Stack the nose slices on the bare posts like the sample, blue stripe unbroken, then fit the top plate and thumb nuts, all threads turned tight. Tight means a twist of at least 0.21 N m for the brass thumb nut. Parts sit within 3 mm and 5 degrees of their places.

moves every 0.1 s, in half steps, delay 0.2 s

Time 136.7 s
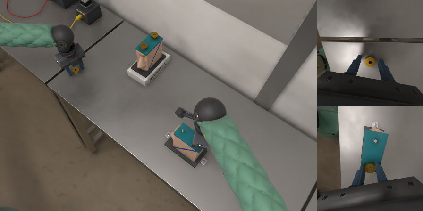C560 R540725342500600500530500596028e566645220 L416755439500600500579500562049e292681415

R499498496500556500500
R499498496500528502500
hold
hold
R499498496500540500500e492486517
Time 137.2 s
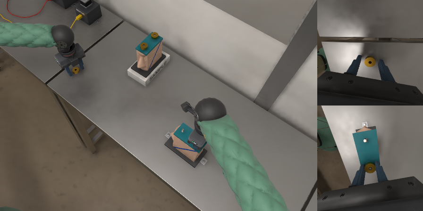C560 R540725342500600500559500580029e565643220 L416755439500600500579500562049e292681415

R499498496500570500500
R499498496498558500500
R499498496498526500500
hold
hold
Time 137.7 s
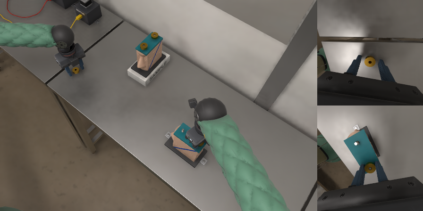C560 R540726342500600500582500557029e563639221 L416755439500600500579500562049e292681415

R499498496500502500521
hold
hold
hold
hold
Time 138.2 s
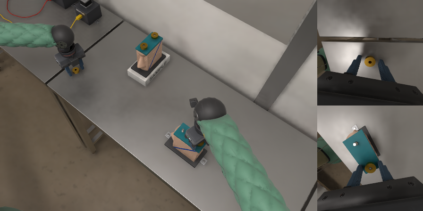C560 R540726342500600500583500556050e563639221 L416755439500600500579500562049e292681415

hold
R501498496 L500496498500500500460
L500496498500500500460
L499496496500500500460
L499496496500500500471
hold
L500496498
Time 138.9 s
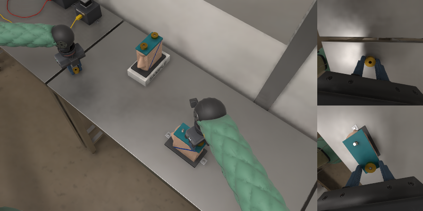C560 R540726342500600500583500555050e563639221 L416755439500600500579500562029e292681415

R503482495 L508484492
R511458488 L522460483e529476509
R529436474502500500500 L543438465500498500500e546460513
R554428451 L568428444500496500500
R577438433e503510433 L586430427500492500500
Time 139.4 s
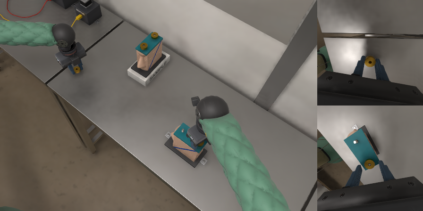C560 R543719340500600500583500555050e562638216 L420748436500600500578500562029e296677416

R592456422e506522428 L598436422500490500500
R589480424e518548432 L597444424500490500500
R582502430e526568442 L597448426500492500500
R563518447 L597452426500492500500
R541526464 L600452422498492500500e618450506
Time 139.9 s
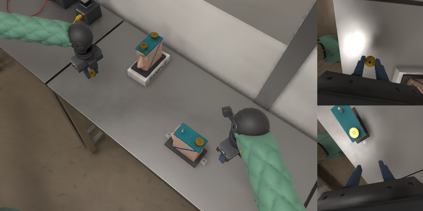C560 R564710323500600501583500556050e565647196 L444733417500600501573500568029e318663420

R519526482 L598454422498492498500
R504518493 L596454421500492498500
R496508499 L595458423500492498500e621462493
L598458420500492500500e626458486
L597460424500492500500e621464481
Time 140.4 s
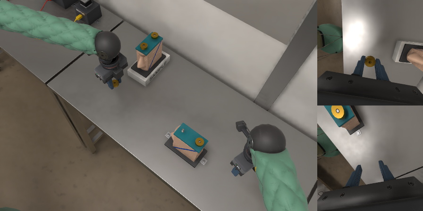C560 R570716318500600500583500555050e567652191 L470722397500600500568500573029e347650420

L598462422500492498500e620470476
L598464422500492498500e622472470
L596466421498492498500e621476466
L598466422498490498500e620480462
L600468422500490498500e623484456
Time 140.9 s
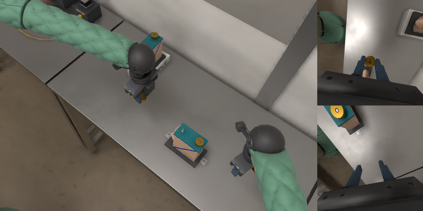C560 R570716317500600500583500555050e567652191 L497713377500600500563500578029e376640412

L598474422500492500500e622488452
L591480424500494500500e614496452
L579486434e598504457
L563498449e582510465
L538508470e556514478
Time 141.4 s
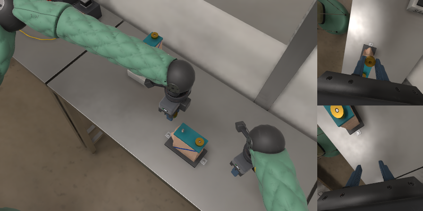C560 R570716318500600500583500555050e566652191 L522708357499600500557500582029e403635400

L516512485
R496496499 L500508498
L496502501
hold
hold
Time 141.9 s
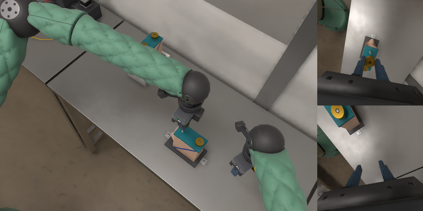C560 R570716318500600500583500555050e566652191 L527710353500600500557500582029e409636397

hold
hold
R496496501 L496498501
R493496503 L493498503
L493498503
R496496501
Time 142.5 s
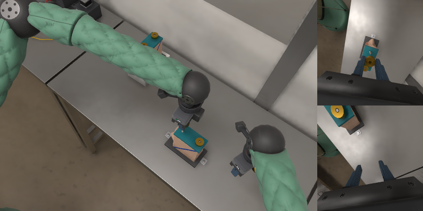C560 R570716318500600500583500555050e566652191 L527710353500600500557500582029e409636398

hold
hold
L496518499
L496540499
L498546500
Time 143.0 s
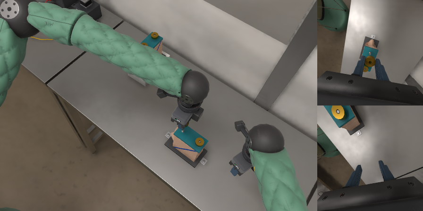C560 R570716318500600500583500555050e566652191 L527712353500600500557500582029e409637398

L498534500
L496524499
L496518499
L496516499
L498516500
